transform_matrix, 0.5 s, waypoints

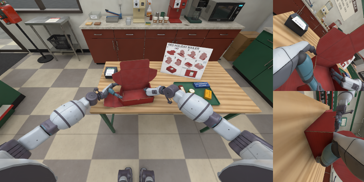R 686 -117 27, 77 6 -63, -13 99 -6, 4, tips 18 44 152, 30 69 153, 6 68 154. L 653 125 75, 5 -98 -19, -98 -8 18, 119, tips 10 30 141, 29 -112 155, 5 -148 142. Base. Head 0 52. Camera 129 2 717, 62 0 -79, 0 -100 0
right matrix: -0.619 -0.135 0.774 0.686 -0.135 0.989 0.065 -0.117 -0.774 -0.064 -0.630 0.027; gripper: 0.004; thumb: 0.018 0.044 0.152; index: 0.030 0.069 0.153; middle: 0.006 0.068 0.154
left matrix: 0.195 -0.980 0.049 0.653 -0.177 -0.085 -0.981 0.125 0.965 0.182 -0.190 0.075; gripper: 0.119; thumb: 0.010 0.030 0.141; index: 0.029 -0.112 0.155; middle: 0.005 -0.148 0.142
base: 0.000 0.000 0.000
head: 0.001 0.908

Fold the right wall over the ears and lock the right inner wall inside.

right matrix: -0.576 -0.146 0.804 0.687 -0.108 0.989 0.103 -0.115 -0.810 -0.027 -0.585 0.023; gripper: 0.000; thumb: 0.026 0.078 0.137; index: 0.029 0.051 0.145; middle: 0.007 0.056 0.148
left matrix: 0.298 -0.954 0.030 0.655 -0.160 -0.081 -0.984 0.152 0.941 0.288 -0.177 0.086; thumb: 0.005 0.029 0.141; index: 0.030 -0.112 0.155; middle: 0.005 -0.147 0.143
